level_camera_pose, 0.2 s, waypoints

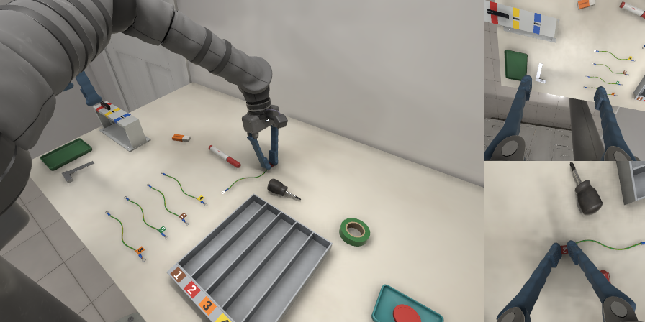R 55 510 571, 16 97 -17, -76 1 -64, 13. L -408 267 579, 0 100 0, 79 0 -61, 124. Camera 529, -3 66 75, 100 5 0
R514628393516597483424501436013 L398567395500600500579500439124

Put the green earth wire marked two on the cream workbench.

R514628393516597482424501436040
